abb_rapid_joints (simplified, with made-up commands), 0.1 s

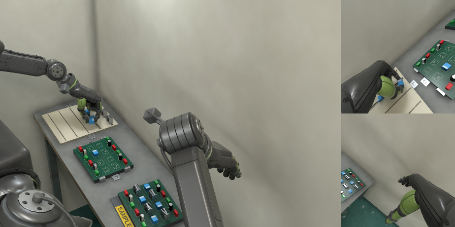R joints 65 67 -38 131 -111 97 -127, 411 -268 309, 0 0 -100, 100 0 0, 96, tips 15 -12 123, 21 106 124, 4 106 125, -13 107 122, -28 104 102. L joints 71 67 -94 84 103 -33 -15, 518 356 58, -6 -13 -99, -91 40 1, 6, tips 15 -32 124, 16 -60 125, 7 -45 63, -10 -42 56, -22 -41 51. Torso joints 451. Base. Camera -88 -646 940, 57 57 -59, 73 -68 6
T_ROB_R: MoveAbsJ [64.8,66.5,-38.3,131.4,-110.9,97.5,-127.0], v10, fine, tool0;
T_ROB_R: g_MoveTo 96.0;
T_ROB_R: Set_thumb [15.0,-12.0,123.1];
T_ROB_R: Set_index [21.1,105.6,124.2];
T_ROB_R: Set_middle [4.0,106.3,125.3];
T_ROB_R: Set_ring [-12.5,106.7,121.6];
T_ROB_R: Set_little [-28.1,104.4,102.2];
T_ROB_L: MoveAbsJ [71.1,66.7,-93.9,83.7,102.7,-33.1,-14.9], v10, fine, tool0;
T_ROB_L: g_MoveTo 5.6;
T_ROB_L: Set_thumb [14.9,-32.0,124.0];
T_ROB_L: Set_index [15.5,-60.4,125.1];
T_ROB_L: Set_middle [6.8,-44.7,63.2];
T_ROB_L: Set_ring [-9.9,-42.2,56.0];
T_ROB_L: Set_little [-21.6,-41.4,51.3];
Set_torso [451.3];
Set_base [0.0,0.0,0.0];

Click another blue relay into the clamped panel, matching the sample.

T_ROB_R: MoveAbsJ [65.0,66.4,-38.2,131.3,-110.7,97.7,-127.1], v10, fine, tool0;
T_ROB_L: MoveAbsJ [65.3,62.5,-83.8,78.1,113.9,-45.9,-41.5], v500, fine, tool0;
T_ROB_L: g_MoveTo 0.0;
T_ROB_L: Set_thumb [16.9,-48.2,119.0];
T_ROB_L: Set_index [18.1,-44.5,119.2];
T_ROB_L: Set_middle [6.8,-44.8,63.2];
T_ROB_L: Set_ring [-10.4,-41.7,56.6];
T_ROB_L: Set_little [-21.3,-41.4,51.3];
Set_torso [450.1];
